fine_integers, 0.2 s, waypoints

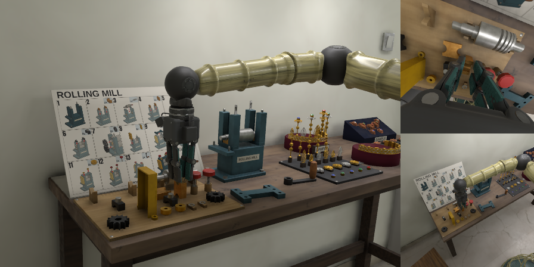R 807 -188 67, -1 0 -100, -54 -84 1, 22. Base. Camera 369 740 400, 37 -90 -22, -92 -39 4
80667,-18820,6650,30100,-8894,-175,2150,0,0,0

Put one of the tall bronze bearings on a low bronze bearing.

80630,-18815,5712,30108,-8905,-148,2148,0,0,-2
